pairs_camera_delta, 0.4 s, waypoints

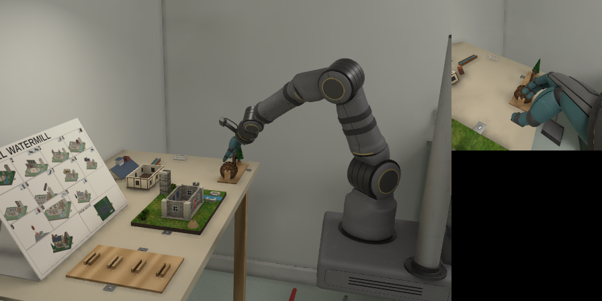R 6 19 1438, -51 77 38, 27 -27 92, 40, tips 12 13 104, 20 66 105, 5 65 105. Base. Camera 566, 1 -95 -30

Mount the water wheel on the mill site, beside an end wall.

position x=+33 y=-8 z=+79 rotation rx=+0.6 ry=-0.9 rz=-0.7 grip=+1 thumb thumb_x=+0 thumb_y=+0 thumb_z=+0 index index_x=+0 index_y=+0 index_z=+0 middle middle_x=+0 middle_y=+0 middle_z=+0 | base forward=+0 left=+0 turn_left=+0.0
